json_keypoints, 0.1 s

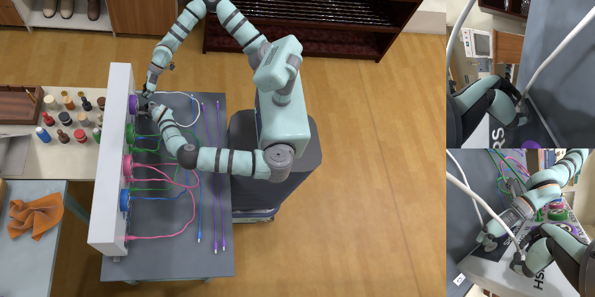R 571 -179 164, 57 0 -82, 0 100 0, 2, tips 15 28 91, 16 48 92, 6 37 62. L 573 -146 48, 58 0 -82, 0 100 0, 3, tips 14 -27 90, 15 -49 92, 5 -37 62. Base. Camera 413 653 1382, -13 -42 -90, -99 5 12
{"right": {"points": [503.2, -178.5, 262.6, 571.3, -189.8, 163.8, 571.3, -167.3, 163.8], "thumb": [14.8, 27.5, 90.7], "index": [15.7, 48.4, 91.8], "middle": [5.5, 36.7, 62.1]}, "left": {"points": [503.9, -146.0, 146.3, 573.3, -134.4, 48.4, 573.3, -157.7, 48.4], "thumb": [14.4, -27.0, 90.3], "index": [15.1, -49.1, 92.0], "middle": [5.3, -36.6, 62.2]}, "base": [0.0, 0.0, 0.000]}

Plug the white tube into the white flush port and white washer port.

{"right": {"points": [503.2, -178.5, 262.5, 571.3, -188.8, 163.7, 571.3, -168.5, 163.7], "thumb": [14.8, 30.5, 90.8], "index": [15.1, 45.9, 91.8], "middle": [5.5, 36.5, 61.7]}, "left": {"points": [503.9, -145.9, 146.4, 573.3, -135.8, 48.5, 573.3, -156.2, 48.5], "thumb": [14.4, -28.6, 90.3], "index": [15.6, -46.6, 91.5], "middle": [5.3, -36.9, 62.2]}, "base": [0.2, 0.0, 0.000]}
